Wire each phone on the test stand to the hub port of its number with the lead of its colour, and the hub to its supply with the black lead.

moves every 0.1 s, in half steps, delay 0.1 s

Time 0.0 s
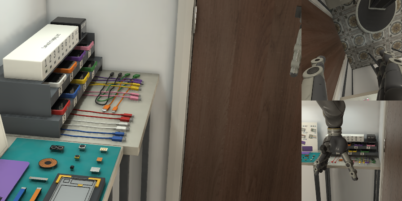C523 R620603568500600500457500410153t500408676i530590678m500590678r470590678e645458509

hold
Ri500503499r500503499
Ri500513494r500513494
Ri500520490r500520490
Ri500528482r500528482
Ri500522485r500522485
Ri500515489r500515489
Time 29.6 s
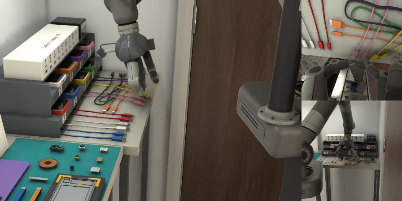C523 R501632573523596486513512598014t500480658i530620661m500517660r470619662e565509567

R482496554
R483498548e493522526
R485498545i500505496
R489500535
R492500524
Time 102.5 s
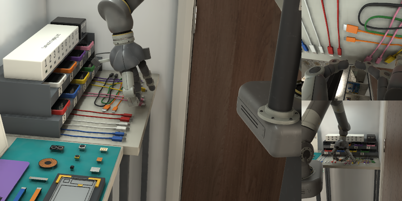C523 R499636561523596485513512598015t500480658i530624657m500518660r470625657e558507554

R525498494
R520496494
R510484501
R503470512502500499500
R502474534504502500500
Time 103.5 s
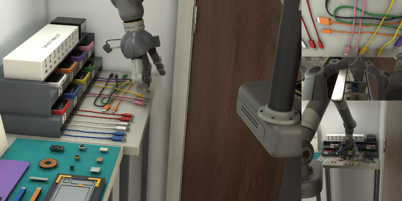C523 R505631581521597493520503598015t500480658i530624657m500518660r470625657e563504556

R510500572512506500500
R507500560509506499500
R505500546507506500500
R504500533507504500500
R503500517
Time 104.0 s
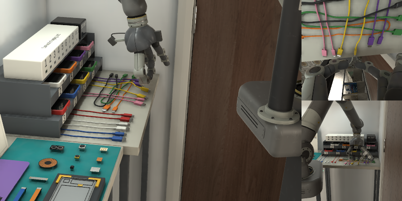C523 R507631596521598499526495596015t500480658i530624657m500518660r470625657e562506559

hold
hold
hold
hold
R517498497497476499500
R533498493494452499500
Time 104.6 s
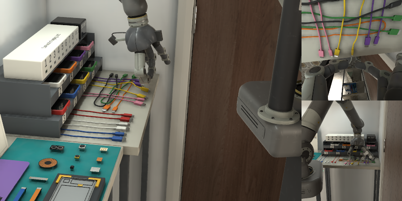C523 R508631597522598500519495598015t500480658i530624657m500518660r470625657e563505558

R549496491492434498500
R556496488491422496500
R563496487491412496500
R566496485491406494500
R566496485492410491500
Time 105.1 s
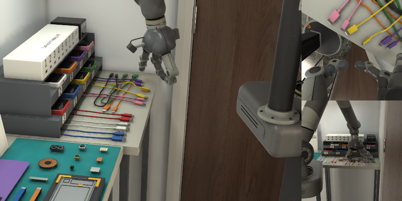C523 R524630594521597510445504583015t500480658i530624657m500518660r470625657e575497555

R558498487495420492500
R544510491496440493500
R531522493499460494500
R514526496500480496500
R503522498
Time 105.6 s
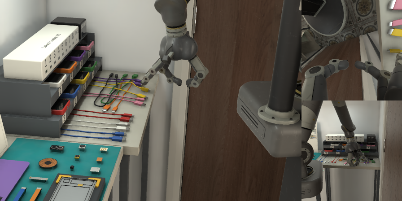C523 R534634592520596517411510545015t500480658i530624657m500518660r470625657e581494552

R500514500
hold
R501502497
R499502494
R498502489
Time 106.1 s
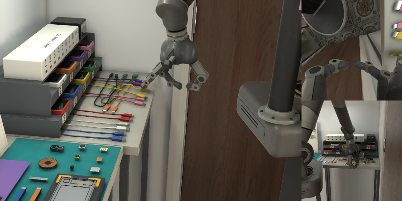C523 R534635591519597518411509545015t500480658i530626656m500518660r470625657e580494552

R497502488
R497504488i500498502
R496506490
R497506492i500497503
R497506492i500497502
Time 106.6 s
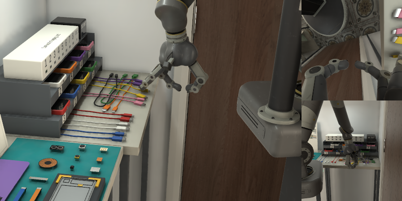C523 R534636588519597518411509545015t500480658i530627655m500518660r470625657e580494551

Ri500498502
Ri500499501
R503502501
hold
Ri500499500
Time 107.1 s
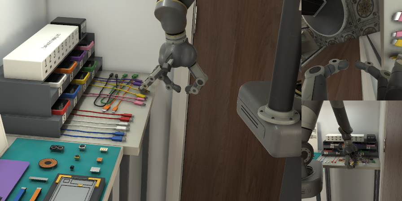C523 R533636588519597518411509545015t500480658i530626656m500518660r470625657e580494551

hold
hold
hold
Ri500504496
Ri500505496
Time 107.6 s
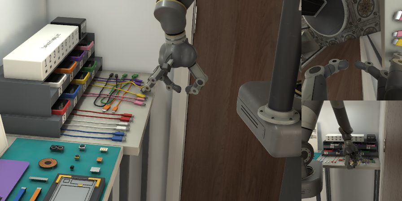C523 R534637588520596517412510546015t500480658i530620661m500518660r470625657e579495552

R500494500
R500484500
R497474499500504500500
R491468501501514502500
R478472509502532503500
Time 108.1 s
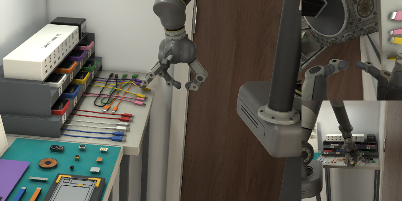C523 R533631588520597517414509550015t500480658i530625657m500518660r470625657e581493549

R461488517501554506500
R448500523503572508500
R442504527507582507500
R440504528509584506500
R444504528509580506500
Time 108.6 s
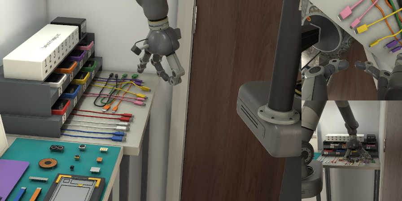C523 R519630594522597507464502593015t500480658i530625657m500518660r470625657e571499556

R451504524508572505500
R458502519507560503500
R465502515507548503500
R474502511506538501500
R485500507503524501500
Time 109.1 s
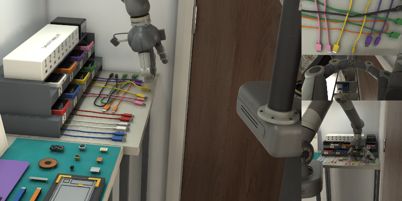C523 R508631598522598500519495598015t500480658i530625657m500518660r470625657e563506559

R495500503
R498500501501500502500
hold
hold
hold
R500500500504500514500
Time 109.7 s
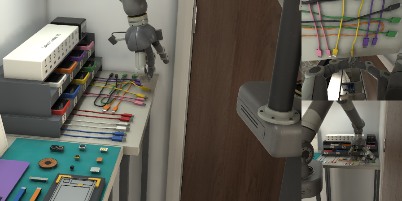C523 R507631599521598500522495597015t500480658i530625657m500518660r470625657e562506559

R498502501509498530500
R499502503513498539500
R498506504515498547500
R497506502515498550500
R499504503515498550500
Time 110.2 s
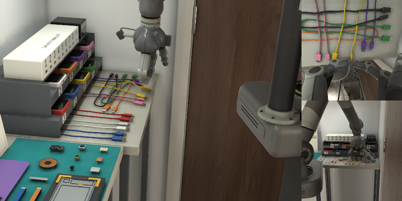C523 R505633600490599510523493597015t500480658i530625657m500518660r470625657e577497555

R498504504514498545500
R498506504512500538500
R498506504509500532500
R499506503507500531500
R499506503509500532500
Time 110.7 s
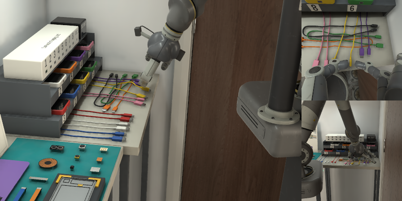C523 R503634601456588519525491597015t500480658i530625657m500518660r470625657e589495561

R497510502510500539500e546526570
R495514503510500543500
R496520500508498535500
R498524501506500520500
R499524498
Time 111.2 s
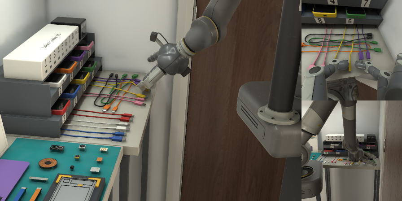C523 R502637601431568525527492596015t500480658i530625657m500518660r470625657e595504578

R499520498
hold
R502506499
Rt500499501
R499502498
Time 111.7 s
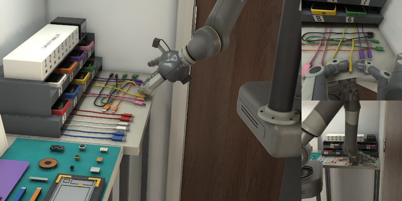C523 R502640601430567526528492596014t500481657i530625657m500518660r470625657e595506581

hold
Rt500499501
hold
hold
Rt500504501m500495500
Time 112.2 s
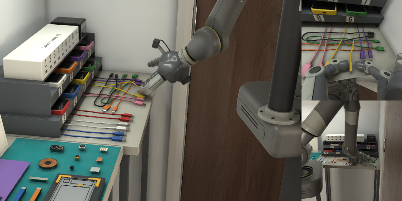C523 R502640601430567526528492596014t500481657i530625657m500518660r470625657e595506581

R500500496
Rm500495500
Rt500504500m500495500
Rt500504500m500495500
Rt500501498i500499501m500497498
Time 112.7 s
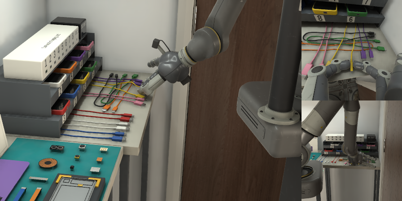C523 R502640601430567526528492596004t500485658i530625657m500512661r470625657e594506581

Rt500506496i500496503m500489493r500495505
R499502503499500498500t500511492i500493506m500481487r500493506
R500498500496504482500t500509494i500493506m500484490r500493506
R498492497493508467500t500506497i500492506m500490495r500490508
R494490494497506476500t500507497i500492506m500489495r500492506
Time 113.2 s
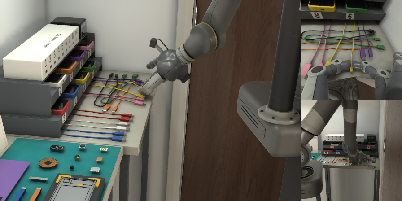C523 R502640601440576526529491595001t500486657i530617663m500510659r470614666e590501572

R496494498499502491500t500508496i500492506m500487493r500494504
R501500502499500498500t500510495i500492505m500484491
Rt500509495i500492505m500485492r500497502
R496500498t500510494i500492505m500483490
Rt500511494i500509494r500505496
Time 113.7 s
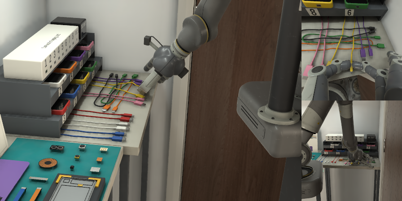C523 R502640601443578527531490595001t500486657i530605671m500510659r470608670e588499568

Ri500513491r500510492
Ri500513491
Ri500511491r500510493
Ri500510491r500510492
Rr500510492
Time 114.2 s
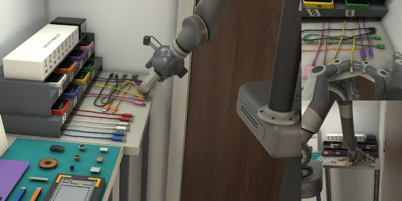C523 R502640600443578526530490595001t500486657i530622659m500510659r470615665e588500569

Rr500506495
hold
hold
hold
R500498500498502489500
R500496500494506480500
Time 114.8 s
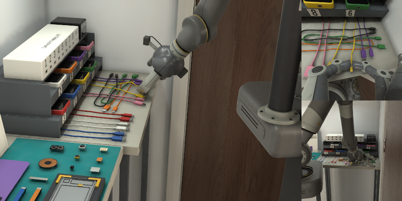C523 R502640600444579526530490595001t500486657i530626655m500510659r470621660e586499567

R498494497494506480500
R498496497496504482500
R497496499495504484500
R496494498495504484500
R499496498495504484500
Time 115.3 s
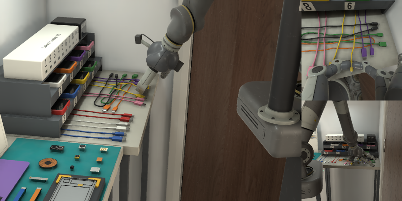C523 R502639600459588524533490594001t500486657i530626655m500510659r470621660e577496553

R496496498497504483500
R496498498494506480500
R496496498493506474500
R497496499492508472500
R494496499489510467500e449524482
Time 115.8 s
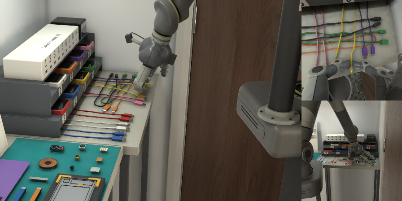C523 R501638599478595520535489593001t500486657i530626655m500510659r470621660e565499541

R492496498486510459500
R493498500483510454500
R492500498480512453500
R493500500479512454500
R492502498478512457500
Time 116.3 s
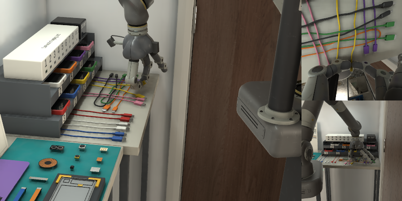C523 R500637598517598505540488591001t500486657i530626655m500510659r470621660e547512543

R493504500480510461500
R494504501482508467500
R496504500485508472500
R498506501486506478500
R500506500490504485500
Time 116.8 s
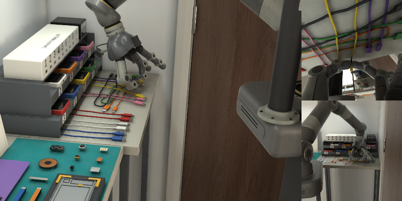C523 R499637598546588488545488589001t500486657i530626655m500510659r470621660e534531551

hold
hold
hold
hold
hold
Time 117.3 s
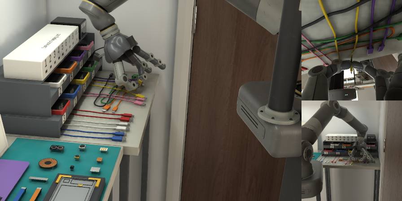C523 R499637597550585485545489589001t500486657i530626655m500510659r470621660e533533553

hold
hold
R498502501
R496506500
hold
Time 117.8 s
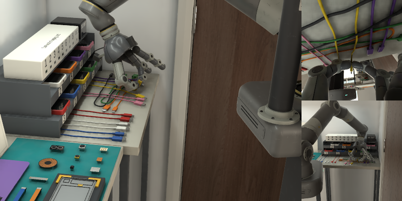C523 R499638598550585485545489589001t500486657i530626655m500510659r470621660e532534553

R500502500499500503500
R504500500502500511500
R506500499506498520500
R507498496509498530500
R508496495510498539500
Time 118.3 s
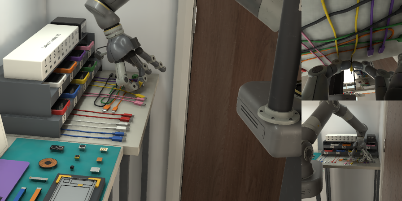C523 R499639597538592488546492589001t500486657i530626655m500510659r470621660e538525550

R510496496509496541500
R511498498510494543500
R510500496509494541500
R510498496508494535500
R508498497506496529500
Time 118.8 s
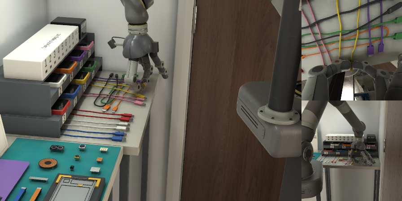C523 R501639597502600497542502591001t500486657i530626655m500510659r470621660e555506548

R506498499504496521500
R504498500501498513500
R500500500500500504500
hold
hold
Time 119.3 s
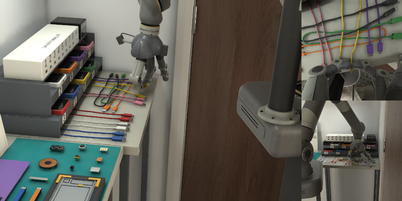C523 R501639596492600498540505592001t500486657i530626655m500510659r470621660e561503548

hold
Rt500508496m500487493r500496503
Rt500503499m500495498r500499501
Rt500499500m500501500r500501499
Rt500498500m500502500
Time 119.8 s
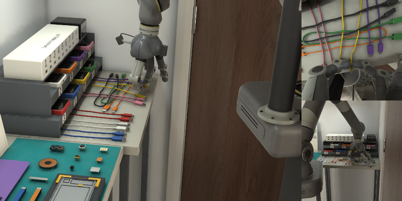C523 R501639596492600498540505592003t500486658i530626655m500511660r470620661e561503548

Rt500497499m500503499r500501499
Rt500496499m500503499
Rt500493501i500499501m500507500r500502498
Rt500495501m500506501r500503498
Rm500504501
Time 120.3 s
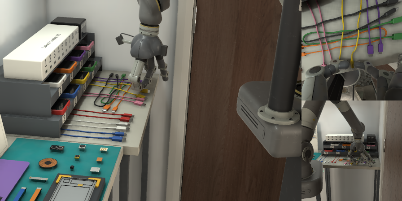C523 R501639596492600498540505592016t500479658i530626656m500518660r470622659e561503548

Ri500499501r500502498
Rr500501499
R502498503
R505498508
R505498511
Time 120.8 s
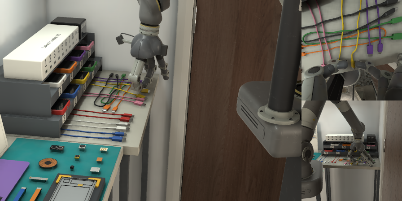C523 R502638597492600498540505592018t500478658i530625656m500519660r470624657e561503548

R504496510
R501488506
R503478505
R504468507499496498500
R505466508500490496500
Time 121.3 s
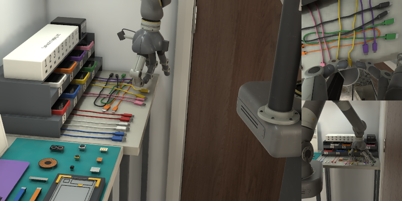C523 R502634599492600498539505592018t500478658i530625656m500519660r470624657e563502548

R509474511500474486500
R511484510501458478500
R509494511503454475500
R510498508504456476500
R508500505506460480500
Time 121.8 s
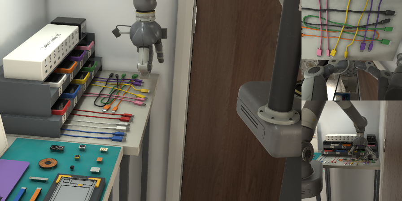C523 R506630602510599501505499600018t500478658i530625656m500519660r470624657e559504549

R508500505507466484500
R507500503506476487500
R504500502504482491500
R503500501501490494500
hold
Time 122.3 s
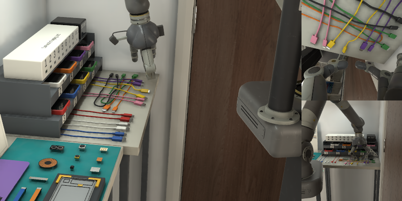C523 R507630603520598508483495598018t500478658i530625656m500519660r470624657e557505547

R501500502
hold
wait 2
R490508492506514501500t500502499i500499501m500498499
R479516485510528501500t500504499i500496504m500495498r500496504
R473524479512536500500t500501499i500500501m500498499r500500501
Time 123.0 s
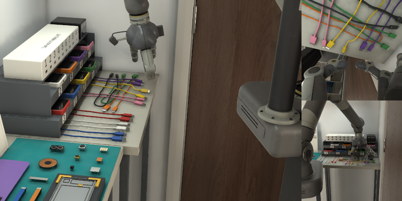C523 R506631602520598509490493599017t500479658i530624657m500519660r470624657e554507545

R473528479512538500500t500503499i500497503m500496499r500497503
R479530485509528499500t500500501i500501499m500501502r500502498
R487532491506514499500t500500501i500501499r500502498
R495528496503506501500m500502501
R500518500i500504496r500503497
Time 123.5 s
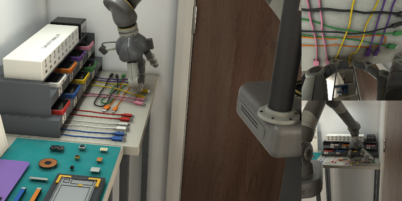C523 R500639598524596512515485598013t500480658i530622660m500517660r470623659e546512543

R503510505500494500500i500503497
R503508508500488500500i500503497
R505508511502486499500
R507508512502484499500i500504496
R506508510502486499500
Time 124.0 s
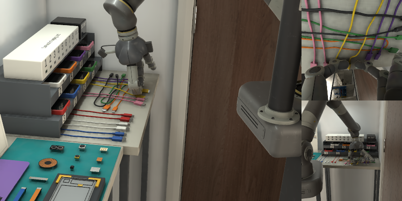C523 R500640600522597512508486599014t500480657i530622659m500517660r470622659e547512544

R508508509502490499500
hold
R504508502
Rt500499501
hold
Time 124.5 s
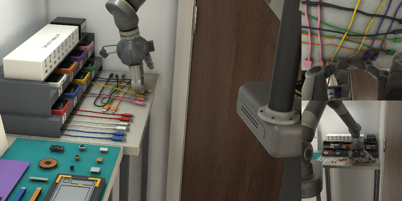C523 R501640601521597513502486599013t500481657i530622659m500517660r470622659e548512545

hold
Rt500498502
hold
Rt500497502
hold
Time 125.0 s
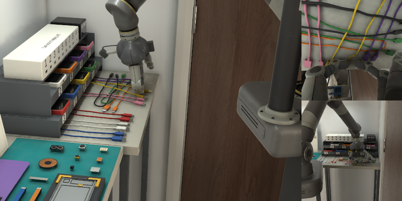C523 R501640601521597513502486599013t500481657i530622659m500517660r470622659e548512545

hold
hold
Rt500496502
hold
hold
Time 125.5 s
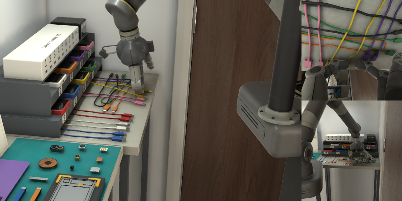C523 R501640601521597514502486599013t500481657i530622659m500517660r470622659e547512545

hold
Rt500496503
R503506498502498499500
hold
hold
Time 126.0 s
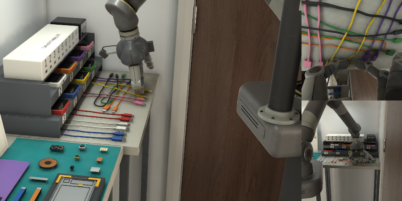C523 R500640601521597514501485599014t500480657i530622659m500517660r470622659e547512544

Rt500497503i500502498m500499500r500502498
R502504496500502500500t500500501m500498499
R503502493500506500500t500503499i500500499m500494497r500500499
R505502492500506500500t500507497i500497502m500489495r500497503
R505502492500504500500t500508496i500494505m500488494r500493505
